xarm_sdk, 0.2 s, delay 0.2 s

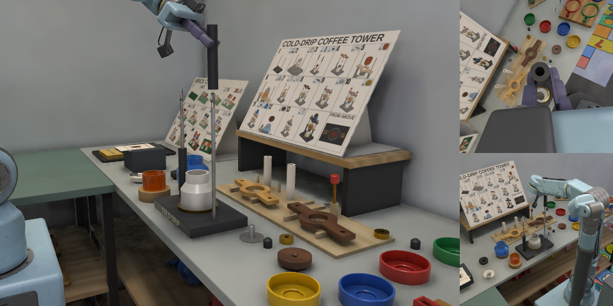R 492 -96 1188, 46 -62 -64, -80 -60 0, 19. Camera 115 -840 1146, 48 85 -21, 87 -49 0
arm.set_servo_cartesian([492.2, -96.3, 1188.1, -179.6, -50.5, -53.6])
arm.set_gripper_position(226)

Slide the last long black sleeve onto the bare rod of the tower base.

arm.set_servo_cartesian([492.1, -95.3, 1171.2, -179.9, -50.1, -53.4])
arm.set_gripper_position(112)
